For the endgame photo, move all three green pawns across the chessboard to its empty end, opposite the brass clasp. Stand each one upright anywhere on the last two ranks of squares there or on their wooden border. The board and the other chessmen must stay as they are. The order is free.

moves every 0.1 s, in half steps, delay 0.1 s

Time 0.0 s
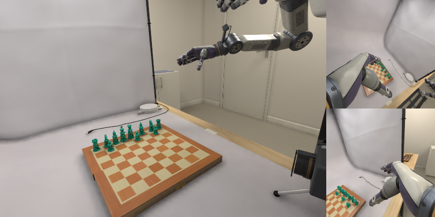C518 R530512450432561460432468567096t515488623i521606624m504606625r487607622l472604602e661492466 L546474355473557578595500533096t515512623i521394624m504394625r487393622l472396602e632513317

hold
Rm500498500
Ri498500500m500481499r500489501l500498501
Ri496500500m500456485r500458494l502476507
Ri495500500m502444462r502436467l506446496
Rm502457456r503448447l507438468
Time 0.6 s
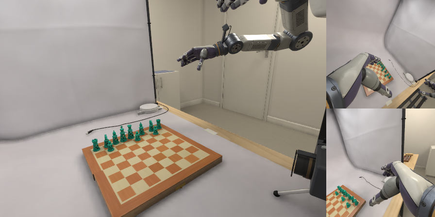C518 R530512450432561460432468567081t515488623i518606624m504563611r488564615l474579609e661492466 L546474355473557577595500533096t515512623i521394624m504394625r487393622l472396602e632513317

Ri498500500m502481468r502477454l504461454
Rr501496475l502488462
Rm500499494r500500493l500501483
Rt500501500i499499500m500500495r500499497l501500495
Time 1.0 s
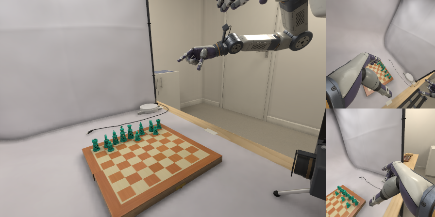C518 R530512450432561460432468567072t515488623i516605624m506544578r490540568l478539562e661492466 L546474355473557577595500533096t515512623i521394624m504394625r487393622l472396602e632513317

R496502495503498499500t500511501i499489501r500500498l500500498
R490506486508494498500t500512501
R480512475517490496500t500515501i500485501l500500499
R472518465524486496500t500513500i500487500
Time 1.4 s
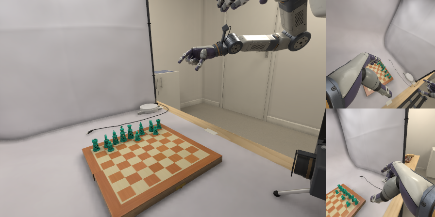C518 R529514448434564461430466562053t515500624i515593625m506544574r490540566l478539560e659493468 L546474355473557577594500533096t515512623i521394624m504394625r487393622l472396602e632513317

R466524457531484496500t500513500i500487500
R465526451534482496500t500513500i500488500
R463526447534480496500t500512500i500488500
R463526447534480496500t500510500i500488500
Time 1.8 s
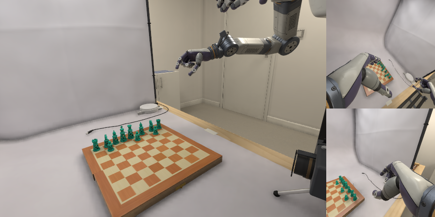C518 R522519439440574469422456544030t515516624i515577625m506544574r490540566l478539560e648497471 L546474355473557577594500533096t515512623i521394624m504394625r487393622l472396602e632513317

R460526448535480494500t500509500i500495500e420512532
R462526449535480494500t500499500i500498500e416508531
R461528446535478494500t500508499i501489498m500500499r500500499l501500499
R462528444535478494500t500502500i500497500m501500500r500501500l501500500
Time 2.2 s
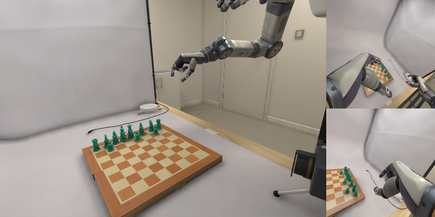C518 R514525429447583480415451521020t515521624i515570625m506543574r490540566l478539559e631500477 L546474355473557577594500533096t515512623i521394624m504394625r487393622l472396602e632513317

R461526446535480494500t501513497i502489497m500500499r500500499l500500499
R463526447534480496500t500499500i500503501m500500501r500500501l500500501
R463528447534480496500i499503501
R464528446535480494500t499495502
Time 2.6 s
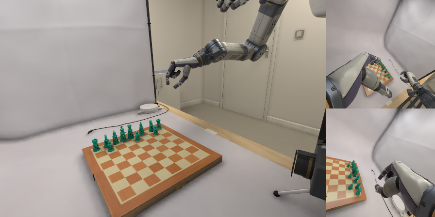C518 R506531418452588494412452497013t515527624i516566625m506543574r490540566l479539560e614502477 L546474355473557577594500533096t515512623i521394624m504394625r487393622l472396602e632513317

R462528444535480494500t500498501e407500490
R464528446535480494500i500501500
R463528447534480496500
R464528446534478496500
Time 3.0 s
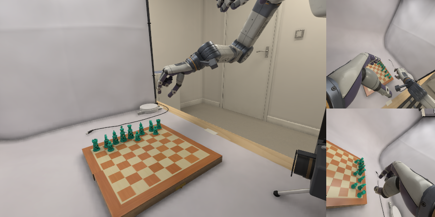C518 R498537408456589510413459473016t515525625i515568626m506543574r490540566l479539560e596503474 L546474355473557577594500533096t515512623i521394624m504394625r487393622l472396602e632513317

R464528446534478496500
R463528447535480494500
R462528444535480494500
R464530446533480493500
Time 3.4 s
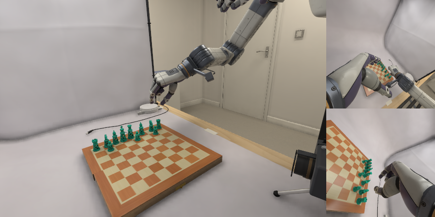C518 R491543398457587525417472452016t515525625i515569626m506543574r490540566l479539560e581504465 L546474355473557577594500533096t515512623i521394624m504394625r487393622l472396602e632513317

R464530446534480496500
R465530447534480496500
R467530452532480495500
R468532460529480495500
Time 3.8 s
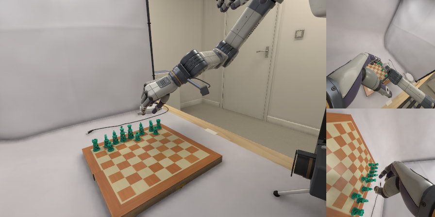C518 R483549388455581539424489436016t515525625i515569626m506543574r490540566l479539560e571504452 L546474355473557577594500533096t515512623i521394624m504394625r487393622l472396602e632513317

R473536475521486497500
R477540488
R483536501503498499500
R490526505
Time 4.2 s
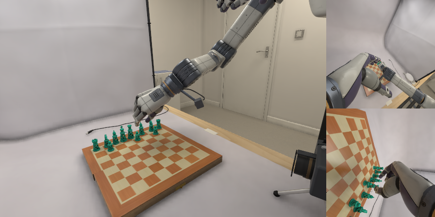C518 R478556385454577544428497431016t515525625i515569626m506543574r490540566l479539560e567504446 L546474355473557577594500533096t515512623i521394624m504394625r487393622l472396602e632513317

R494516506
R498510503
hold
R499502502
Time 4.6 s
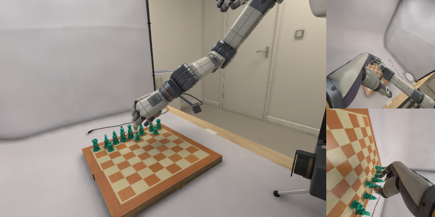C518 R478558386454577544428497431016t515525625i515569626m506543574r490540566l479539560e567505445 L546474355473557577594500533096t515512623i521394624m504394625r487393622l472396602e632513317

hold
hold
hold
R494514506
R487530513
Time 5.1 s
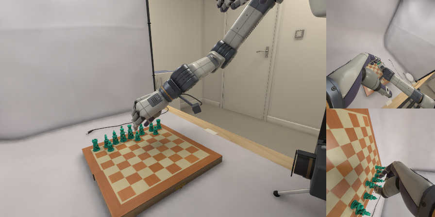C518 R477559386454577544428497431016t515525625i515569626m506543574r490540566l479539560e567505445 L546474355473557577595500533096t515512623i521394624m504394625r487393622l472396602e632513317

R481542519
R478544519
R482538517
R488526511
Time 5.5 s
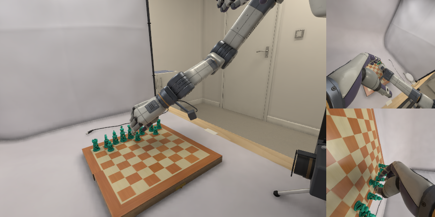C518 R473567390454577544428497431016t515525625i515569626m506543574r490540566l479539560e567505443 L546474355473557577594500533096t515512623i521394624m504394625r487393622l472396602e632513317

R493514507
R495508504e493496500
R496504502
hold
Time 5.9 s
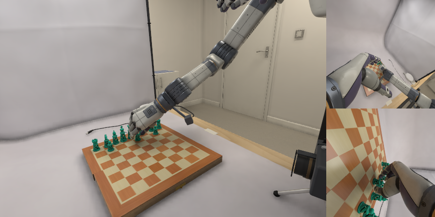C518 R472570391454577544428497431016t515525625i515569626m506543574r490540566l479539560e566505442 L546474355473557577594500533096t515512623i521394624m504394625r487393622l472396602e632513317

hold
hold
Rt500506500i500495500
hold
Ri500495500
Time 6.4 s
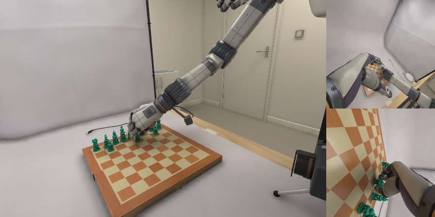C518 R472570391454577544428497431011t515529625i515565626m506543574r490540566l479539560e566505442 L546474355473557577595500533096t515512623i521394624m504394625r487393622l472396602e632513317

Rt500505500i500494500
Rt500505500i500494500
Ri501494500
Rt500501499i500497499
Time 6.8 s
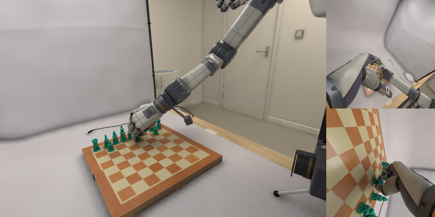C518 R472570391454577544428497431004t515532625i515561626m506543574r490540566l479539560e566505442 L546474355473557577595500533096t515512623i521394624m504394625r487393622l472396602e632513317

Rt500505498i501494498m500500498r500500498l500500498
R500498500t501506498m500500497r500500497
R504486498t501508498i501494498l501500497
R513474492m500500497r500500497
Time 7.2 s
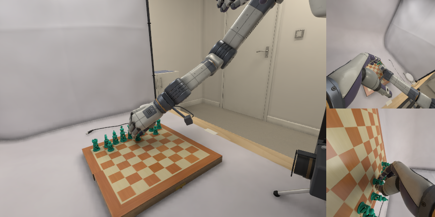C518 R472569391454577544428497431004t515533624i516559625m506544572r490540564l479539558e566505443 L546474355473557578595500533096t515512623i521394624m504394625r487393622l472396602e632513317

R532468480500492500500m500500497r500500497l501501497
R553468465500482500500t501506499m500500497r500500497
R573480454500472500500
R589492443500466500500m500500497r500501498l500501498
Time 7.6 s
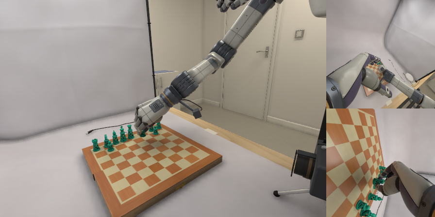C518 R482563384449577539436496423004t515533625i516559625m506544569r490540561l479540555e569505449 L546474355473557578595500533096t515512623i521394624m504394625r487393622l472396602e632513317

R596500441500464500500
R598500437500462500500
R593502441500462500500
R589504443500464500500
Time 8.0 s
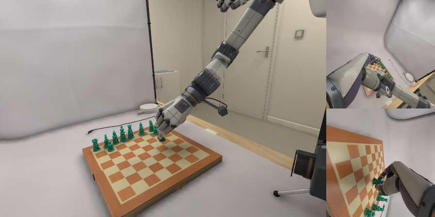C518 R501563371441577524458496409004t516533625i516559625m506544567r490541559l479541554e573505454 L546474355473557578595500533096t515512623i521394624m504394625r487393622l472396602e632513317

R572512456501472498500e505500508
R553518465499482497500
R529522481500490500500
R515520488
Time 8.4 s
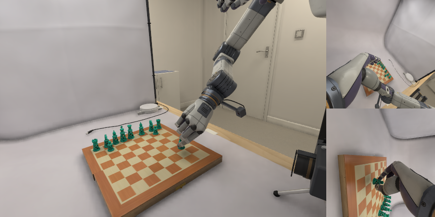C518 R512566364438577516472497404004t516533625i516559625m506544567r490541559l479541554e575506454 L546474355473557577595500533096t515512623i521394624m504394625r487393622l472396602e632513317

R505514496
R504506498498500499500
hold
hold
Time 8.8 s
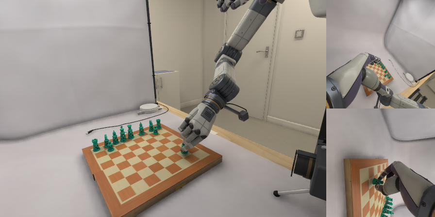C518 R513568363438577515472496404004t516533625i516559625m506544567r490541559l479541554e576507453 L546474355473557577595500533096t515512623i521394624m504394625r487393622l472396602e632513317

hold
R499504502
R499508502
R500510500
R498508499
